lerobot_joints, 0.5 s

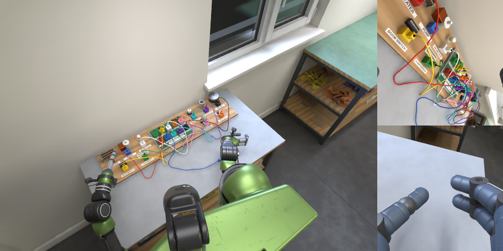R joints 39 -7 127 0 -59 96, 408 -602 924, 9 -90 -43, -95 -21 25, 24, tips 0 -21 146, 12 20 146, -12 20 146. L joints -7 -2 136 38 -50 144, 564 68 1028, 69 -37 -63, 45 -47 76, 126, tips 0 75 145, 12 -74 147, -12 -74 147. Torso joints 537. Base. Camera -47 43 1995, 51 -33 -79, -56 -83 -2
{"right_j1.pos": 39.2, "right_j2.pos": -6.9, "right_j3.pos": 126.6, "right_j4.pos": 0.0, "right_j5.pos": -58.8, "right_j6.pos": 95.8, "right_grip.pos": 19, "right_thumb_x.pos": 0.0, "right_thumb_y.pos": -21.0, "right_thumb_z.pos": 145.6, "right_index_x.pos": 11.5, "right_index_y.pos": 19.6, "right_index_z.pos": 146.4, "right_middle_x.pos": -11.5, "right_middle_y.pos": 20.4, "right_middle_z.pos": 146.2, "left_j1.pos": -7.1, "left_j2.pos": -1.7, "left_j3.pos": 135.7, "left_j4.pos": 38.3, "left_j5.pos": -50.0, "left_j6.pos": 144.4, "left_grip.pos": 100, "left_thumb_x.pos": 0.0, "left_thumb_y.pos": 75.5, "left_thumb_z.pos": 145.1, "left_index_x.pos": 11.5, "left_index_y.pos": -74.0, "left_index_z.pos": 146.6, "left_middle_x.pos": -11.5, "left_middle_y.pos": -74.5, "left_middle_z.pos": 146.6, "t1.pos": 537.0, "forward.pos": 0.0, "left.pos": 0.0, "turn_left.pos": 0.0}

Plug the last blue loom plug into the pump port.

{"right_j1.pos": 38.4, "right_j2.pos": -7.2, "right_j3.pos": 127.2, "right_j4.pos": -0.9, "right_j5.pos": -59.0, "right_j6.pos": 96.4, "right_grip.pos": 19, "right_thumb_x.pos": 0.0, "right_thumb_y.pos": -21.1, "right_thumb_z.pos": 145.6, "right_index_x.pos": 11.5, "right_index_y.pos": 19.1, "right_index_z.pos": 146.6, "right_middle_x.pos": -11.5, "right_middle_y.pos": 20.5, "right_middle_z.pos": 146.2, "left_j1.pos": -6.2, "left_j2.pos": -1.9, "left_j3.pos": 135.7, "left_j4.pos": 39.6, "left_j5.pos": -50.2, "left_j6.pos": 143.8, "left_grip.pos": 100, "left_thumb_x.pos": 0.0, "left_thumb_y.pos": 75.4, "left_thumb_z.pos": 145.2, "left_index_x.pos": 11.5, "left_index_y.pos": -73.9, "left_index_z.pos": 146.6, "left_middle_x.pos": -11.5, "left_middle_y.pos": -74.5, "left_middle_z.pos": 147.0, "t1.pos": 537.0, "forward.pos": 0.5, "left.pos": 45.4, "turn_left.pos": 0.0}
